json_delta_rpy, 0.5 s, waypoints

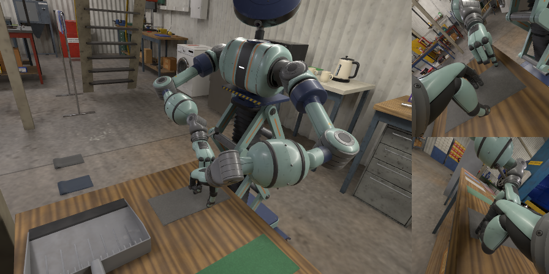R 430 237 864, 12 32 -94, 32 88 35, 0, tips 21 44 80, 17 48 124, 6 44 74, -10 40 66. L 504 317 877, 1 -5 -100, 2 100 -5, 51, tips 15 -14 124, 24 -79 125, 7 -80 125, -10 -40 66. Camera 849 758 1379, -53 -71 -46, -82 56 9

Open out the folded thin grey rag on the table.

{"right": {"position": {"x": 0.0, "y": -0.2, "z": -2.2}, "rotation": {"roll": -0.2, "pitch": 0.1, "yaw": 0.0}, "thumb": {"thumb_x": 0.5, "thumb_y": 0.3, "thumb_z": -0.3}, "index": {"index_x": -1.0, "index_y": 1.0, "index_z": 0.0}, "middle": {"middle_x": 0.4, "middle_y": 0.1, "middle_z": 0.5}, "ring": {"ring_x": 0.0, "ring_y": 0.0, "ring_z": -0.1}}, "left": {"position": {"x": 0.9, "y": -1.0, "z": -11.5}, "rotation": {"roll": -0.1, "pitch": 0.6, "yaw": -0.1}, "thumb": {"thumb_x": -0.1, "thumb_y": -0.3, "thumb_z": 0.0}, "index": {"index_x": -0.2, "index_y": 0.6, "index_z": 0.0}, "middle": {"middle_x": 0.3, "middle_y": 0.7, "middle_z": 0.3}, "ring": {"ring_x": 0.0, "ring_y": 0.0, "ring_z": -0.7}}}
